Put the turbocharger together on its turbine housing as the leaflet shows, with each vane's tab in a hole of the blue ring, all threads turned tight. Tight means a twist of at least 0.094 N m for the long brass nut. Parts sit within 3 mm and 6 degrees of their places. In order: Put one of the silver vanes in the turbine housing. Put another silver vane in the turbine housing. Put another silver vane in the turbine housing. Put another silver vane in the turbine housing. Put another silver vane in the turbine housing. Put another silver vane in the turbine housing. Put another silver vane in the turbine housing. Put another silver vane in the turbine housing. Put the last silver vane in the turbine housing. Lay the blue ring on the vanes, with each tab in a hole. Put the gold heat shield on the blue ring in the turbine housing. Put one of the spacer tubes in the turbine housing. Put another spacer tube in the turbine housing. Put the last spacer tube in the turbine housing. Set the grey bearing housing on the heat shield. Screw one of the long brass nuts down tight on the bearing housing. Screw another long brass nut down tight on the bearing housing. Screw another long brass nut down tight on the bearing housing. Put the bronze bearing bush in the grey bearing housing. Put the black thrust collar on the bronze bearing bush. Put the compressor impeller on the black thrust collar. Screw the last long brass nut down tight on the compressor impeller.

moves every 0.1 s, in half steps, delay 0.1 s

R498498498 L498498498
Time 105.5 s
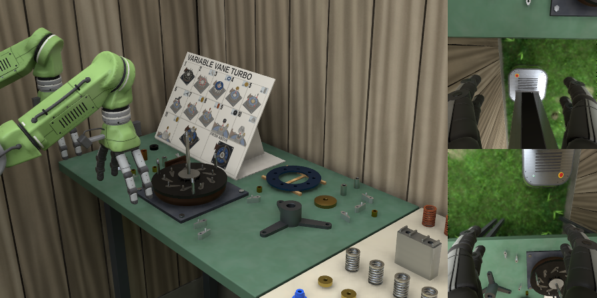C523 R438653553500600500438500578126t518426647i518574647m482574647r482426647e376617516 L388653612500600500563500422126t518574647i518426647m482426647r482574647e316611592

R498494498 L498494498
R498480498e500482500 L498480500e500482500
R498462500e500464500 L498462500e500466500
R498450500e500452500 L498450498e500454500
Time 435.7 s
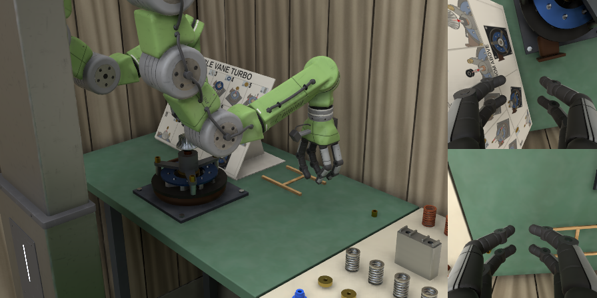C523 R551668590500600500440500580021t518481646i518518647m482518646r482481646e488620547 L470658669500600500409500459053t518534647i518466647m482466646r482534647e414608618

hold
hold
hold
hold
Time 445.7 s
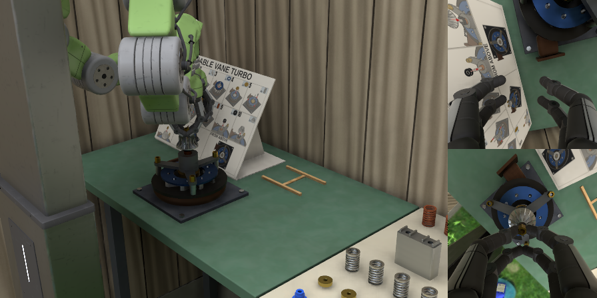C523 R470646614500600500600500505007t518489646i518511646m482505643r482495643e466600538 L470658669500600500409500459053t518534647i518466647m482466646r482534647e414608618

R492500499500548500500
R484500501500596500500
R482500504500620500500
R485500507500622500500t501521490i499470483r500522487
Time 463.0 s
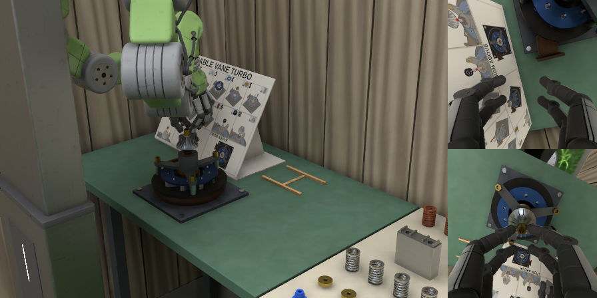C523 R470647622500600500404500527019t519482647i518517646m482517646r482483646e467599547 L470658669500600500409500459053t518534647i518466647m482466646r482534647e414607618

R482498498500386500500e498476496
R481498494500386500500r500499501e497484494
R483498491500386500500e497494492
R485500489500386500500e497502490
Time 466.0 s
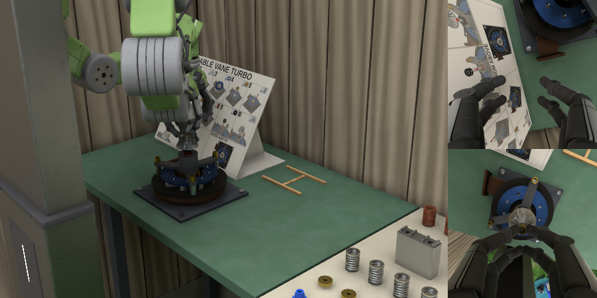C523 R466647615500600500574500433007t519489646i518512646m482506643r482495643e466601540 L470658669500600500409500459053t518534647i518466647m482466646r482534647e414607618

R491498513500614500500
R493498515500614500500t500518491i500476488m500482490r500518490
R497498514500614500500t500517492i500477489m500483491r500516491
R501498514500616500500t500516492i500478489m500484492r500515492
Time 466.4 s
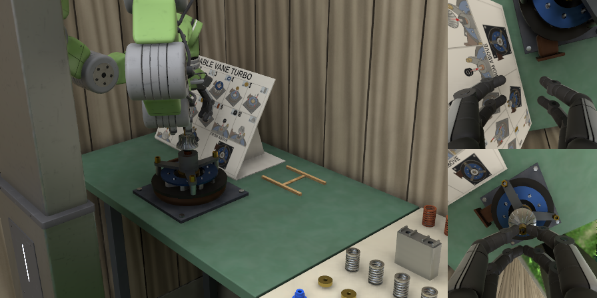C523 R465647618500600500502500400007t519489646i518512646m482506644r482496644e466605544 L470658669500600500409500459053t518534647i518466647m482466646r482534647e414607618

R505498514500616500500t500515493i500479490m500485493e499508516
R507498511502614500500r500514493e501506516 Le500496500
R509498509502614500500e501504514
R513498507500616500500i500480491m500486493r500513493e503500512
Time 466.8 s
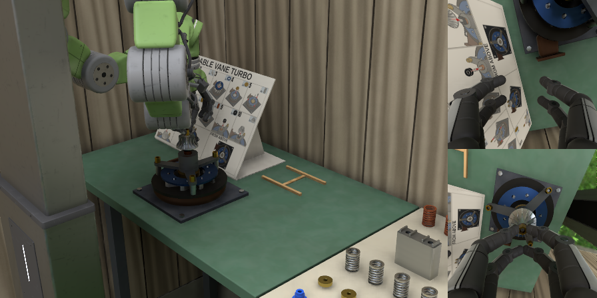C523 R466647621500600500428500431007t519489646i518512646m482506644r482495644e466607548 L470658669500600500409500459053t518534647i518466647m482466646r482534647e414607618

R514498503500616500500t500514493i500481491
R512498501500606500500m500487494r500513494e503498506 Le502508502
R508498499500568500500t500514494i500482492r500512494
R502498498500528500500
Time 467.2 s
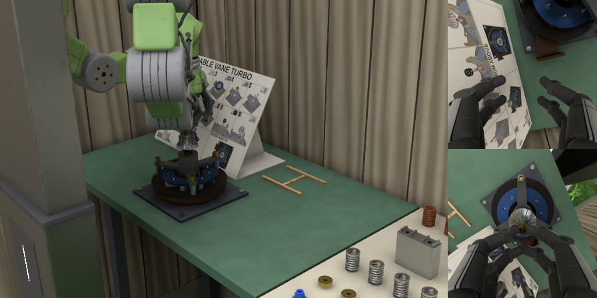C523 R469647623500600500400500501008t519489647i518512646m482506644r482495644e467607549 L470658669500600500409500459053t518534647i518466647m482466646r482534647e414608618

hold
hold
R502498498500526500500t500517491i500478489m500483491r500516491
R506498497500554500500t500527484i500464478m500470480r500530480e502498500
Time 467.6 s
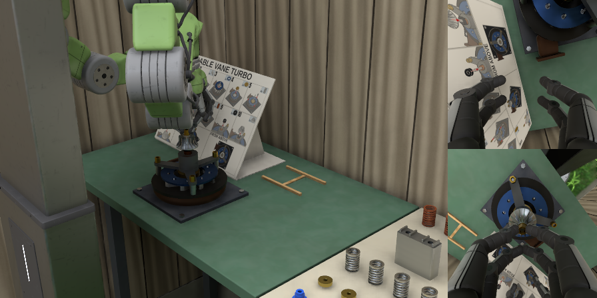C523 R470647622501600500400501508008t519489647i518512646m482506644r482495644e467607549 L470658669500600500409500459053t518534647i518466647m482466646r482534647e414608618

R508498495500568500500t500534476i500456467m500462469r500538469
R507498493500568500500t500534477m500462469e502496496
R507498493500568500500t500534477i500456466m500461469r500538469e502498496
R505498492500568500500i500455466e501496494
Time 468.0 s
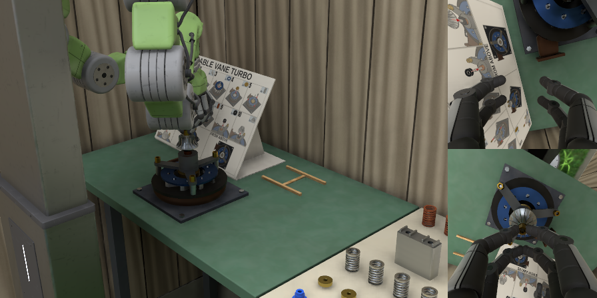C523 R472647622500600500415501552006t519490646i518512646m482505643r482496643e467607548 L470658669500600500409500459053t518534647i518466647m482466646r482534647e414607618

R505498492500568500500e501500494
R505498492500568500500e501500494
R503498490500568500500e501500492
R503498490502570500500e501498490
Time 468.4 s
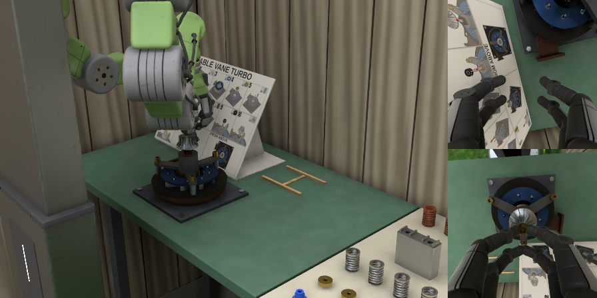C523 R473647620500600499449501586006t518490646i518512646m482505643r482496643e467607547 L470658669500600500409500459053t518534647i518466647m482466646r482534647e414607618

R501498490502570500500e501500490
R501498490500568500500e499498492
R499498490500568500500e499500492
R499498490500564500500e499500492
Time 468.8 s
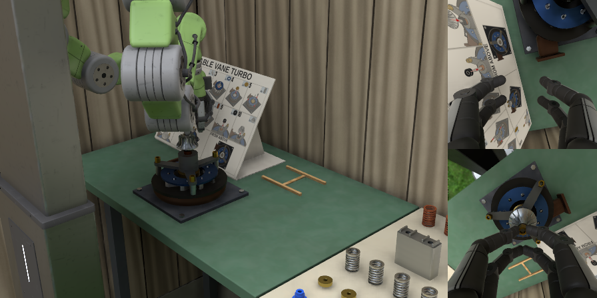C523 R474647618500600500495500600006t517490646i518512646m482505643r482496643e467607545 L470658669500600500409500459053t518534647i518466647m482466646r482534647e414607618

R499498492500542500500e499500494
R500498496500518500500
hold
hold
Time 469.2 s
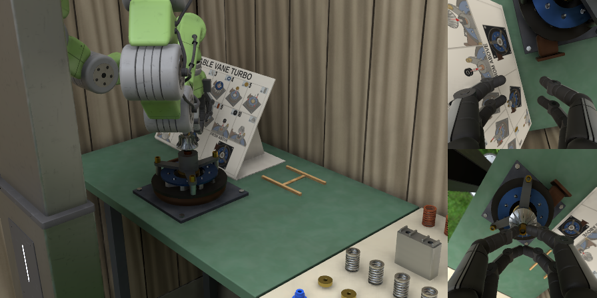C523 R473647617500600500519500598006t516490646i518512646m482505643r482496643e467607544 L470658669500600500409500459053t518534647i518466647m482466646r482534647e414607618

R500498496500524500500
R499498492500542500500t503534477i499455466e499498494
R499498494502534500500i498455466e499494494
Ri498455466
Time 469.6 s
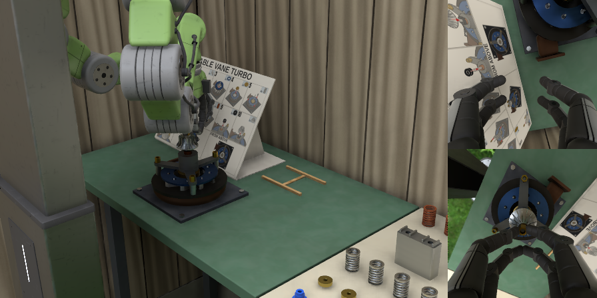C523 R473647616500600500535500593006t516490646i518512646m482505643r482496643e467606543 L470658669500600500409500459053t518534647i518466647m482466646r482534647e414607618

Ri498455466
Rt498530479
Rt497519486i500460468m500462470r500537470
Rt498511492i500469479m500472481r500528481
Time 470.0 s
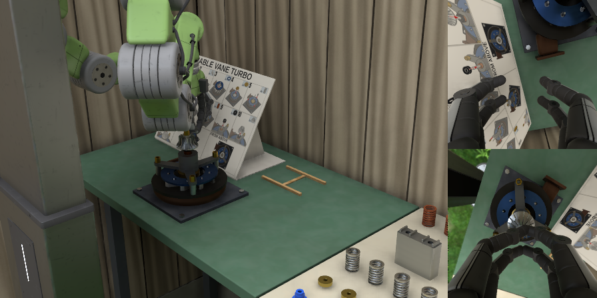C523 R472646618500600500538500592000t521504639i518508644m482505643r482496643e467606543 L469658670500600500409500459053t518534647i518466647m482466646r482534647e414607618

Rt498494502i500490495m500493496r500506496
Rt498481507i500508501m500510503r500488503
Rt497479508i500509502m500512503r500487503
Rt497476508i500510502
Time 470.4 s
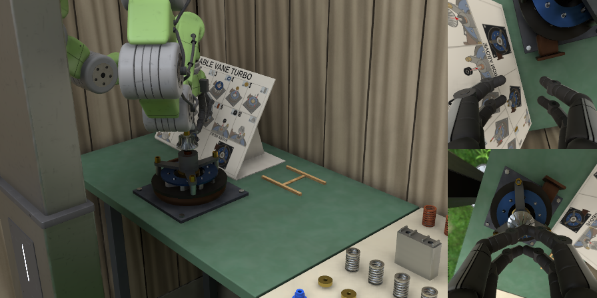C523 R472646618500600501539499592000t521499640i518510645m482509645r482491645e467606543 L470658670500600500409500459053t518534647i518466647m482466646r482534647e414607618

Rt497477507
Rt496478506i500502500
Rt498496501
Rt500505499r500499500
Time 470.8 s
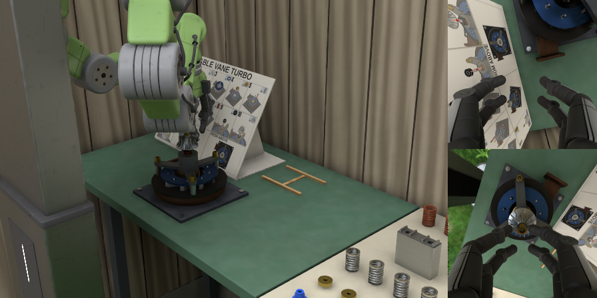C523 R474647616500600500539500592028t518474648i518518647m482517647r482483647e467606542 L470658669500600500409500459053t518534647i518466647m482466646r482534647e414607618

Rt501508499
hold
hold
R500498504500458500500
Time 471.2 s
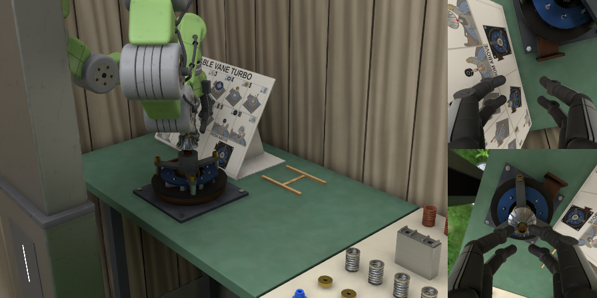C523 R473647616500600500538500592021t518481647i518518646m482517647r482482647e467606543 L470658669500600500409500459053t518534647i518466647m482466646r482534647e414607618

R501498510500416500500
R499500514500394500500
R497500514500394500500
R493498515500394500500
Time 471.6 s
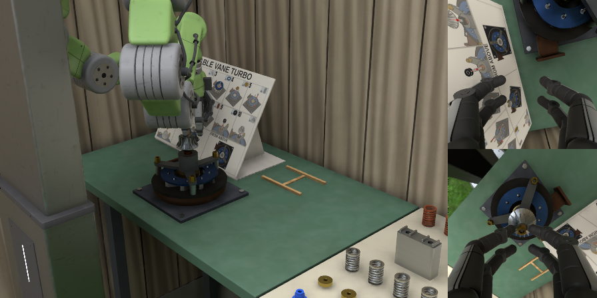C523 R474647619500600500482500598020t519482647i518518646m482517647r482482647e467603545 L470658669500600500409500459053t518534647i518466647m482466646r482534647e414607618

R489498513500394500500
R485498511502394500500
R487500507502400500500e498478502
R492500503500436500500
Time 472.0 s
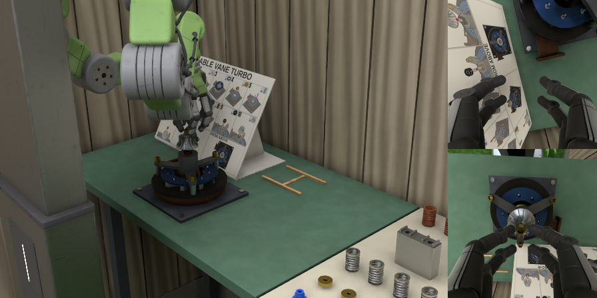C523 R471647622500600500419500559020t519482647i518518646m482517647r482482647e467599547 L470658669500600500409500459053t518534647i518466647m482466646r482534647e414607618

R496500498500476500500
hold
hold
Rt500504500i500498500m500497500r500503500
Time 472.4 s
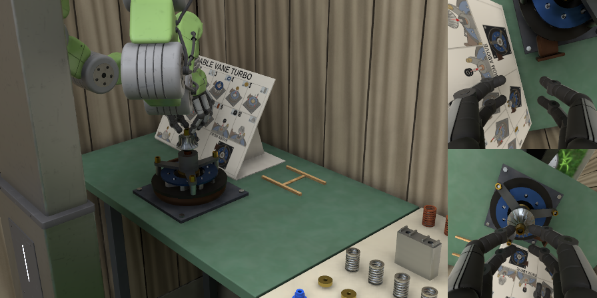C523 R471647622500600500409500543020t519482647i518518646m482517647r482482647e467598547 L470658669500600500409500459053t518534647i518466647m482466646r482534647e414607618

R500498498t500506500i500495500m500495500r500505500
Rt500506500m500495500
Rt500500499i500495500m500495500r500505500
Ri500495500m500495500r500505500
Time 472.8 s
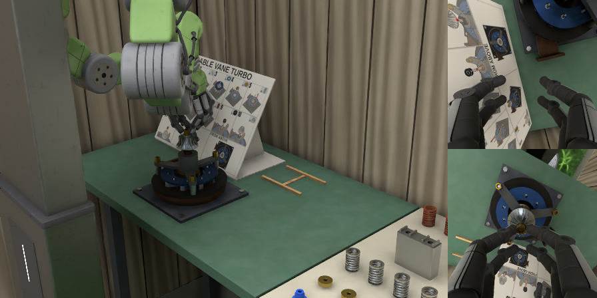C523 R471647622500600500410500543012t519485647i518513647m482512647r482487647e467598547 L470658669500600500409500459053t518534647i518466647m482466646r482534647e414607618

Ri500495500m500495500r500505500
Ri500495500m500495500r500505500
Ri500500499m500495500r500505500
Rt500506498i500491496m500492496r500508496
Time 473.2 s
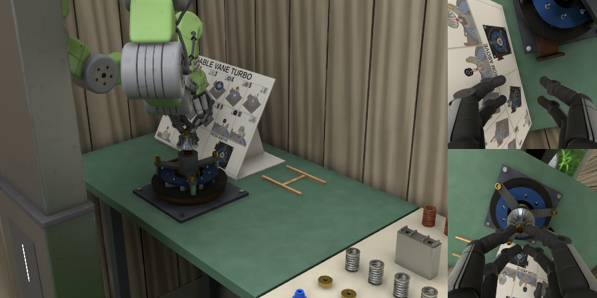C523 R471647622500600500410500543011t519483647i518510647m482507647r482492647e467598547 L470658669500600500409500459053t518534647i518466647m482466646r482534647e414607618

Rt500520491i500472484m500474484r500526484
Rt500531482i500458470m500461468r500539469
Rt500533479i500455464m500458464r500542464
Rt500533479
Rr500541466
Rt500532480
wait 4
R500496498
hold
hold
R502496498500520500500
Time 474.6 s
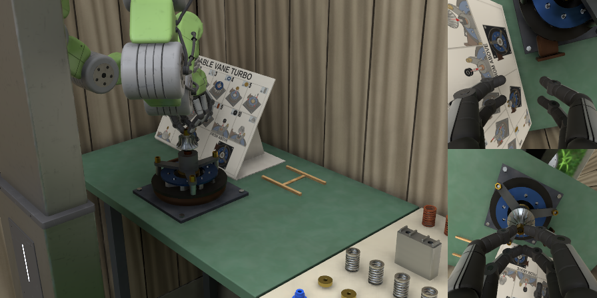C523 R471647622500600500410500543006t519486645i518508646m482504645r482495645e467599547 L470658669500600500409500459053t518534647i518466647m482466646r482534647e414607618

R506496496500542500500
R505496494500552500500
R505496494500554500500
R505496492500554500500
